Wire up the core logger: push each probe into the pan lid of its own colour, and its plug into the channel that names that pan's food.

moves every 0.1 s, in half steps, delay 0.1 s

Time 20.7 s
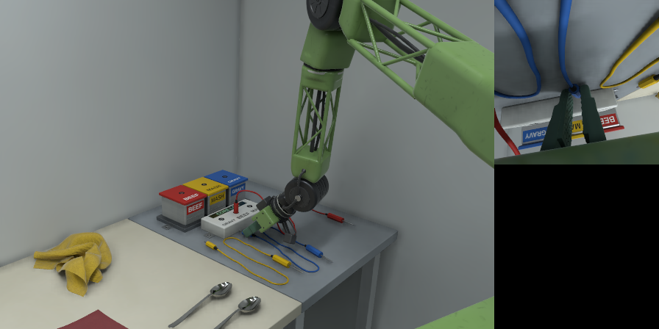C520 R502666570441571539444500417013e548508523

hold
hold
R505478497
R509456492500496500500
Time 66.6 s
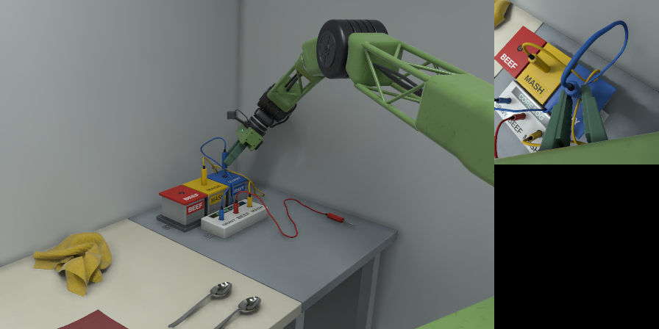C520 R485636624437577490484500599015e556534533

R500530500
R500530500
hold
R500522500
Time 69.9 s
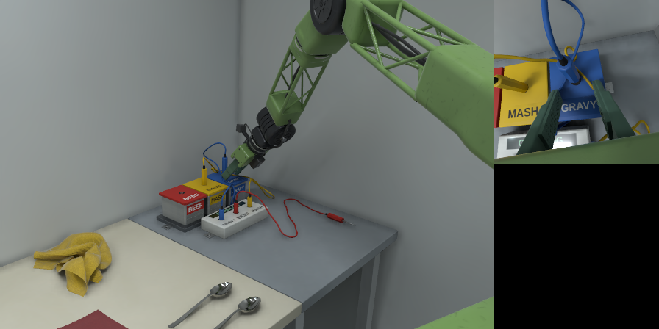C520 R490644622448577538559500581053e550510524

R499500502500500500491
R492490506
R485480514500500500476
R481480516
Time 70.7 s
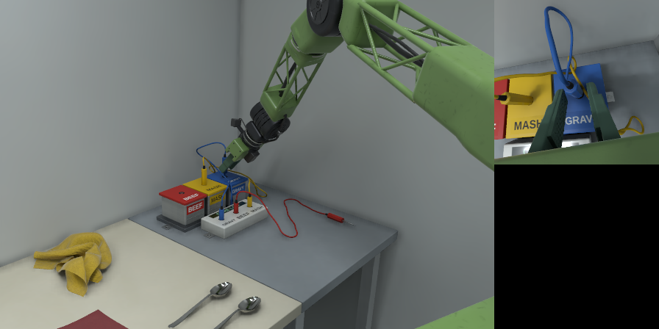C520 R486640626449577538559500581030e548511524

R499500502500500500470
hold
R500498500
hold
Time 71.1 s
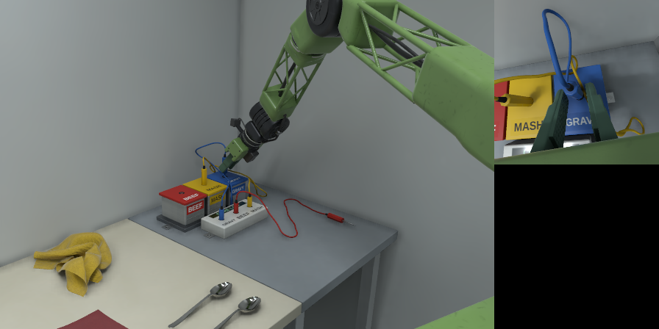C520 R485640626449577538559500581022e548512524

hold
hold
hold
hold
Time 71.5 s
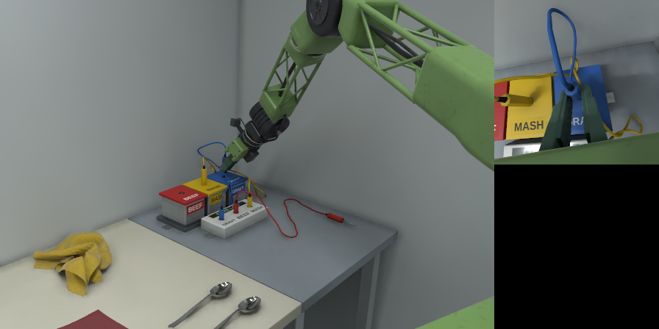C520 R485640626449577538559500581015e548511524

R500510500
R500522500
R500534500
R499544502
R499538502
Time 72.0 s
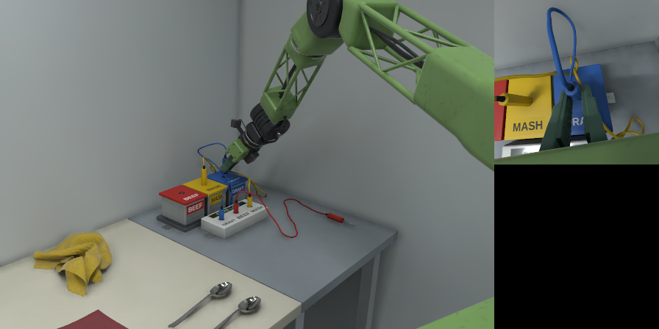C520 R485642626448576538559500581015e548513524

R496528502
hold
R499524502
R500512500
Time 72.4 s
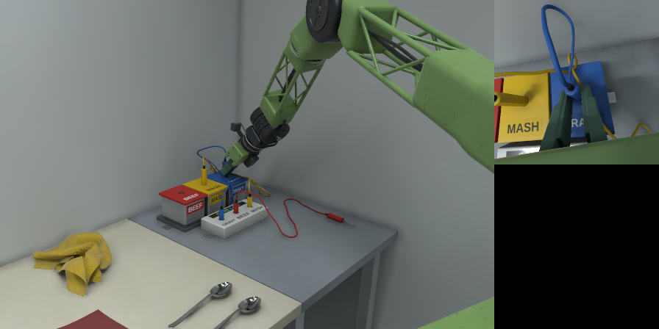C520 R485644626448576538559500581015e548515525

R500500500
R500498500
hold
hold
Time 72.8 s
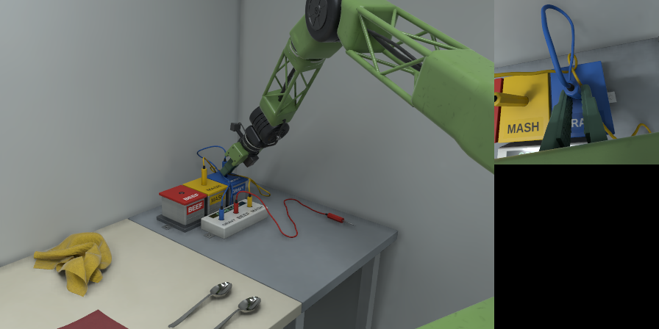C520 R485644626448577538559500581015e548514525

hold
R501498498500500500516
hold
hold
R500502500
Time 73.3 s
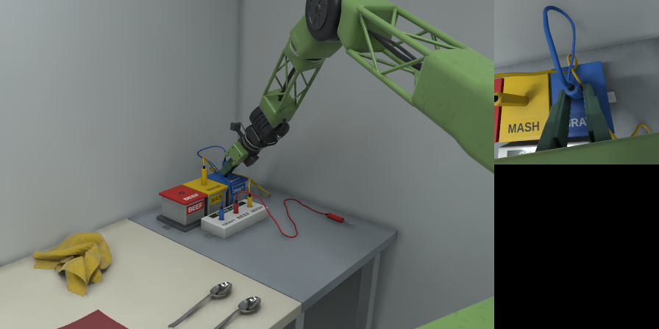C520 R485643626448577538559500581026e548514525

R501500498
R511482491
R523460480497498500500
R528432464493492502500
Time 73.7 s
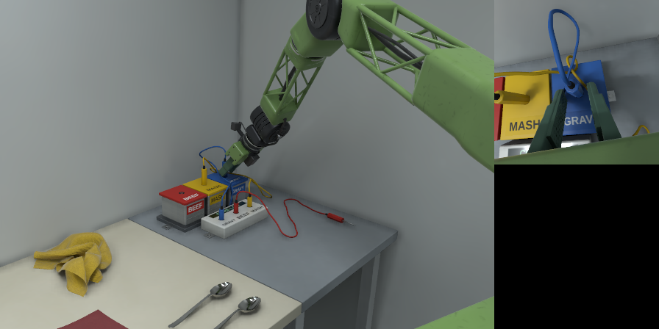C520 R486642625448577538559500581031e548512524

R526416448486484504500
R524408439480478504500
R525410431476476500500
R534424429471478494500
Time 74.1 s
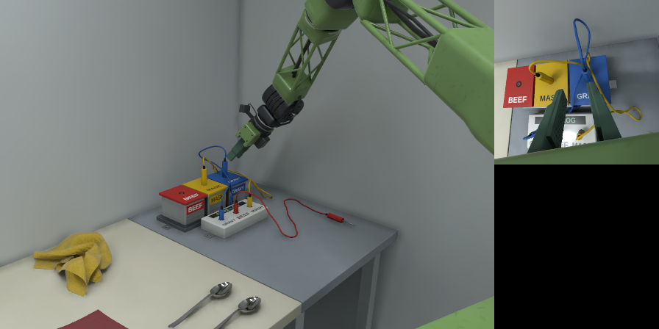C520 R492625615443578526551508586031e555496520

R547440427468478488500
R561460429466482484500
R569476432466484481500
R572492435467488477500
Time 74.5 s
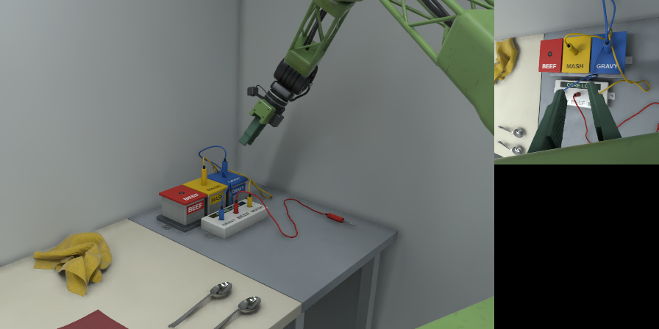C520 R501612600447585500539524589031e561483516

R575504443470490474500
R576512452471492472500
R575520462474492469500
R570530473475492468500
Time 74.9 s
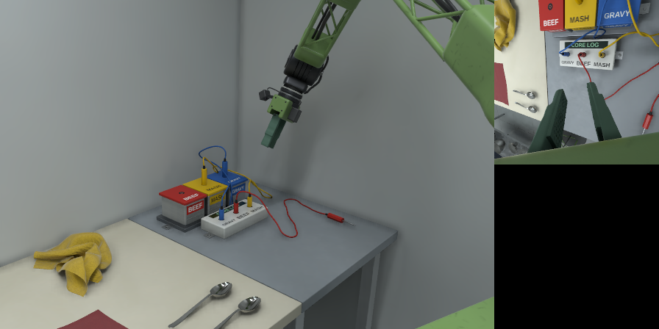C520 R517611588463590478538536585031e565481516

R567534484477494465503
R567540492479496463500
R564544499482496463500
R561548505486498461500
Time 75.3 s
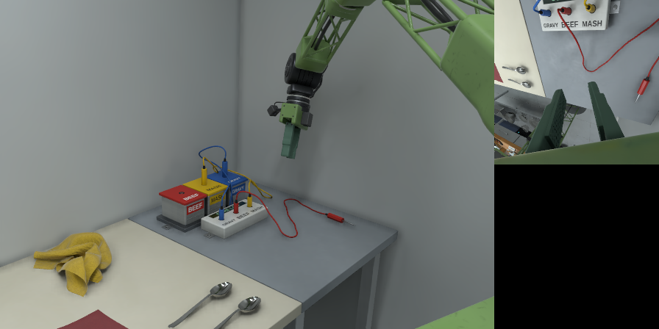C520 R532618584487592462544540580034e565489520

R559550511487498460500
R556550514489498461500
R555550516491498461503
R555548516493500459500
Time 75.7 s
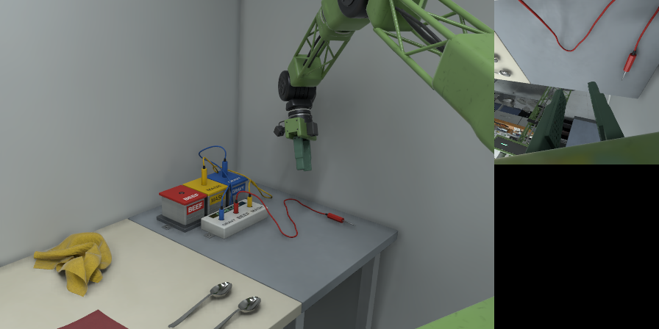C520 R544628586512588453553534577034e563504526

R552546516494500458500
R551546517497500458500
R549542516498500459500
R548540515500502460500
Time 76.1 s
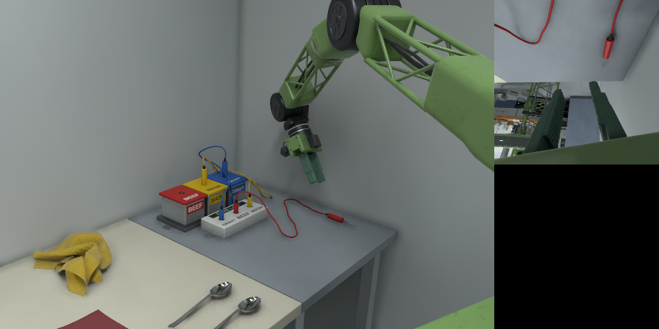C520 R556638590536578450562520576037e560521531

R545538515500502463500
R535528512502500470500
R525518508501500480500
R513510503501500490500
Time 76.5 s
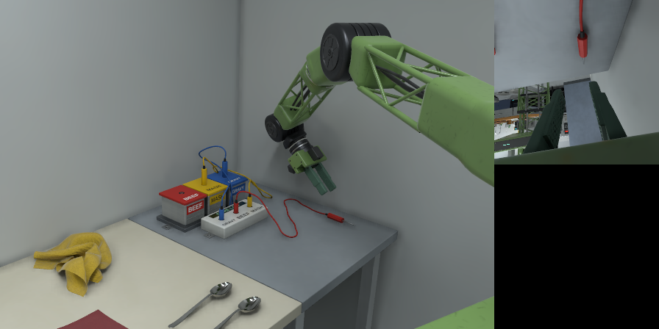C520 R565645593554567449566503575037e558537534

hold
hold
hold
R510522498500496500497
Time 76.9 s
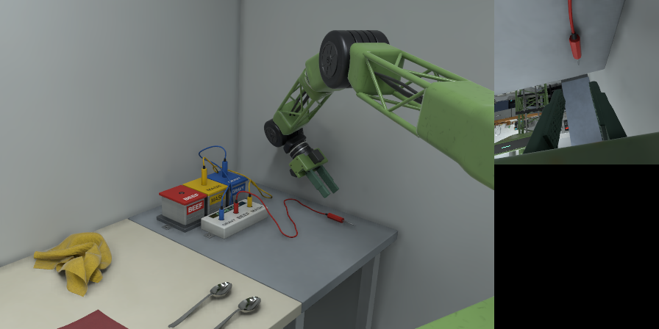C520 R566646593557564449566500575037e558540534

R520546496501492498493
R528568495500492500500
R528574495500492500500
R521564497500494500500
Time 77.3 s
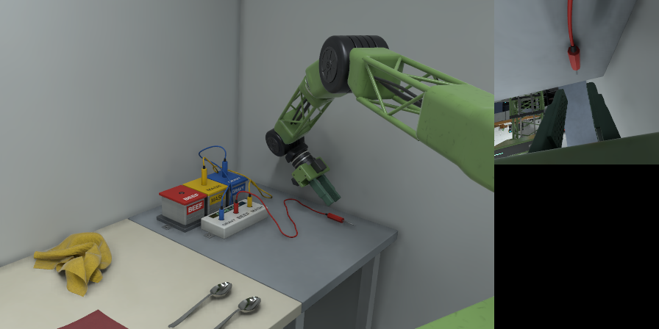C520 R570655592560564452563500578030e559544535

R507548498500496500500
R500526500
hold
hold
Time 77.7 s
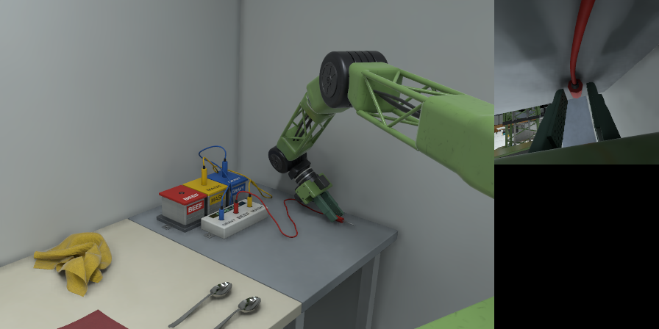C520 R573666592561564453561500580030e559551536

R500500500500500500495
hold
hold
hold
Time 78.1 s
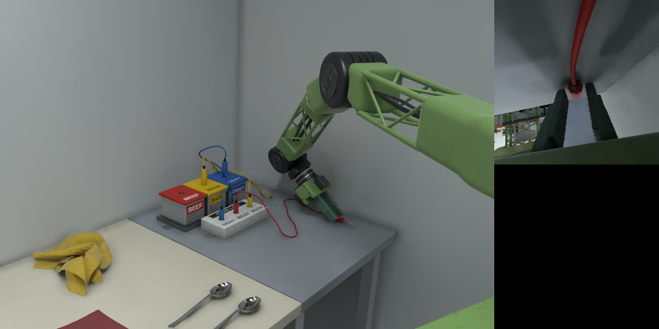C520 R573666592561564454560500580025e559551536

hold
hold
R500502500500500500475
hold
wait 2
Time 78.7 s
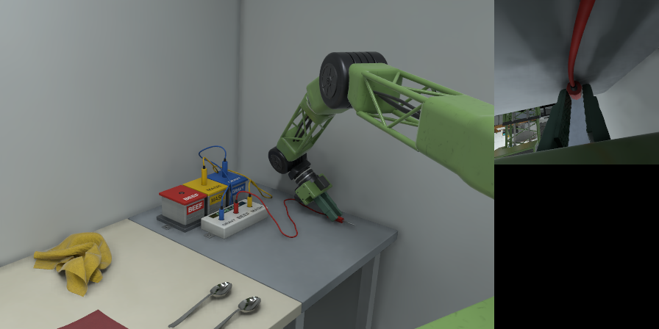C520 R573666592561564454560500580016e559551536

hold
hold
hold
hold
R490484497499500507500
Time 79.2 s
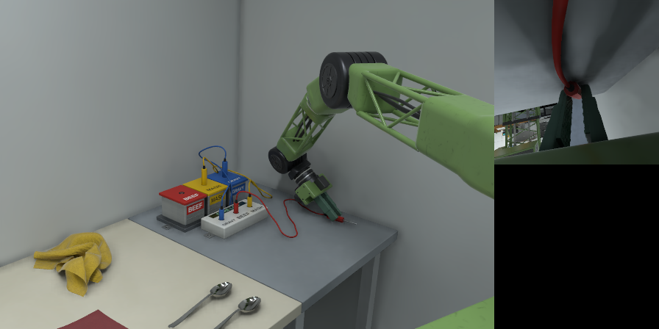C520 R573666592561564454560500580015e559551536

R478466492498500517500
R468444488499502528500
R461434487498502536500
R458426485499502538500
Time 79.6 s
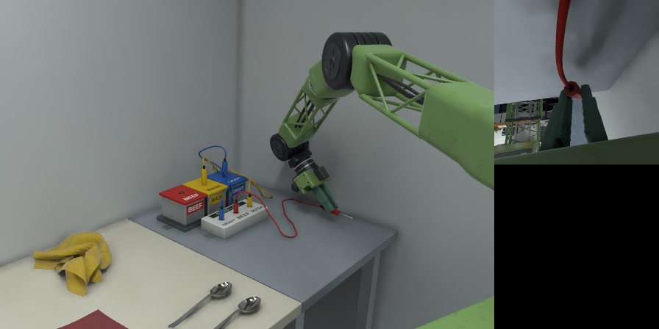C520 R568658590551572453560510579015e560541535

R455424482500502540500
R453424484502504538500
R452426485504504538500
R451430487506502539500
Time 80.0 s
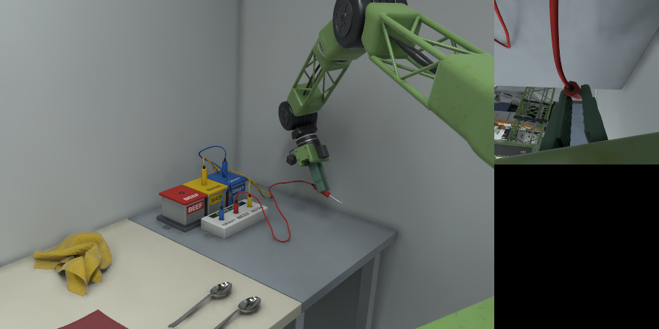C520 R558642587528583453556525579015e563518531

R446434486506502539500
R441444489509502539500
R434452491510502538500
R426458492511502539500
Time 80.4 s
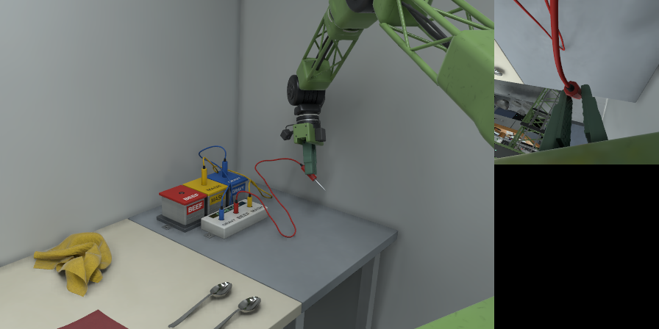C520 R546629584503591458548536580015e566499525

R419466493513502537500
R413474494514504536500
R407478494516504537500
R403482493517504536500
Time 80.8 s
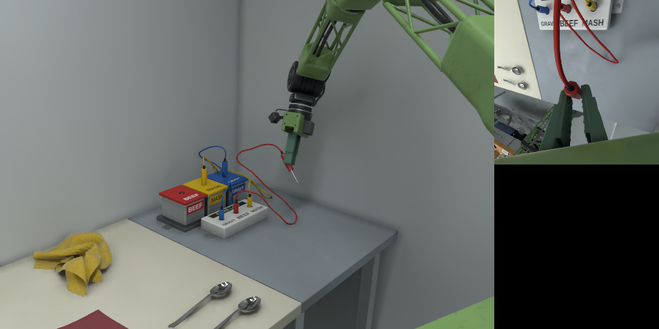C520 R528622582478592467539539583015e566488520

R400482493520504533500
R399482492521504528500
R399482492520504525500
R396484492520506523500
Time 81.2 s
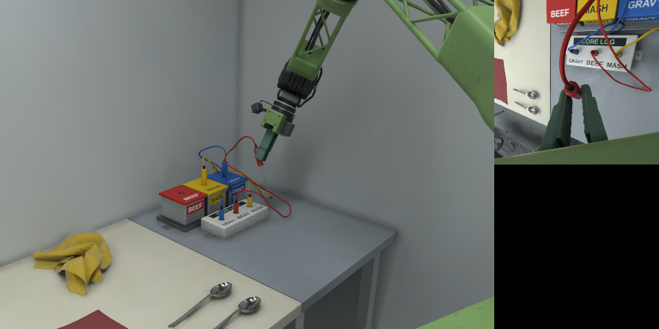C520 R507618580458588480533536587015e561482515

R397486494521506521500
R396488498523508520500
R398492505524508515500
R398496515525508514500
